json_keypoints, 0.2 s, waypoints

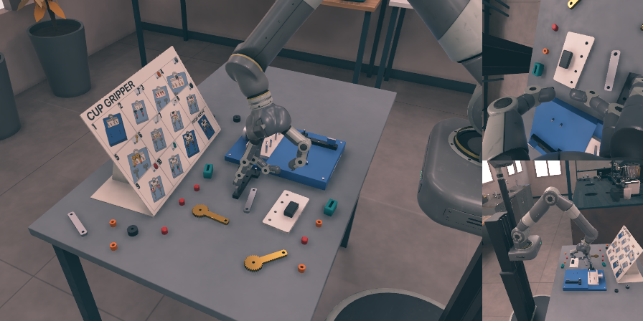R 466 37 88, -47 16 -87, 88 20 -44, 23, tips 0 -24 158, 30 123 158, 0 22 160, -30 123 158. Base. Camera 228 822 750, 33 -72 -61, -91 -42 0
{"arm": {"points": [521.9, 17.4, 192.1, 446.8, 32.2, 97.2, 484.7, 40.9, 78.4], "thumb": [0.0, -24.2, 157.5], "index": [30.3, 123.3, 158.2], "middle": [0.0, 22.2, 160.0], "ring": [-30.3, 123.3, 158.3]}, "base": [0.0, 0.0, 0.000]}

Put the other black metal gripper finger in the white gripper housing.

{"arm": {"points": [523.5, 17.5, 196.0, 448.4, 31.6, 101.0, 485.9, 40.6, 82.3], "thumb": [0.0, -24.7, 157.6], "index": [30.3, 124.7, 156.8], "middle": [0.0, 21.7, 160.1], "ring": [-30.3, 125.8, 155.8]}}
